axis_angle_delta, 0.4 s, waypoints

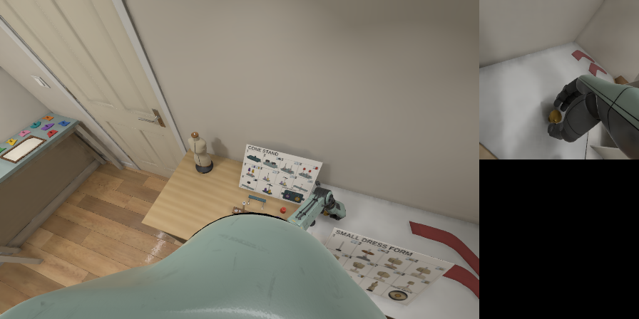R 502 -421 36, -1 0 -100, 3 -100 0, 40, tips 20 26 149, 31 85 150, 8 86 150, -14 48 80. Base. Head 12 54. Camera 102 14 983, 57 12 -81, 20 -98 0

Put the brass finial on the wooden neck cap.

position: 0.0 0.1 -0.5; rotation: -0.52 -0.85 -0.10 0.2; gripper: 4.0; thumb: 0.0 0.1 0.0; index: 0.0 0.0 0.0; middle: 0.0 -0.1 0.0; ring: 0.0 0.0 -0.1
base: 0.0 0.0 0.0
head: 0.1 0.0
